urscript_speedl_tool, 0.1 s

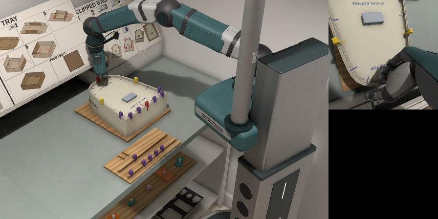R -242 1048 1631, 8 81 58, -2 58 -81, 16, tips 21 8 125, 20 38 112, 6 40 64. Base. Camera 1979, 0 60 80, 100 -1 0

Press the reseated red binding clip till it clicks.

speedl(in_tool([-0.019, -0.038, 0.023, 0.05, 0.78, 1.18]), a=5)
rq_move(212)
set_thumb([0.000, 0.000, 0.000])
set_index([0.000, 0.000, 0.000])
set_middle([0.000, 0.000, 0.000])
set_base([0.000, 0.000, 0.00])
